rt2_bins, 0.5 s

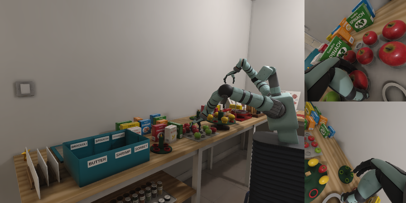R 453 -198 413, 0 0 -100, 100 0 0, 55, tips 13 5 104, 18 73 105, 3 73 105. L 599 241 36, 0 0 -100, -79 -61 0, 48, tips 13 -8 105, 18 -68 105, 3 -69 106. Base. Camera 103 1594 479, 56 -82 -15, -83 -56 1

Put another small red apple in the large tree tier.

0 128 128 128 128 128 128 77 128 128 128 128 128 128 128 128 128 127 127 143 128 128 126 156 128 122 127 127 132 127 128 133 127 128 128 128
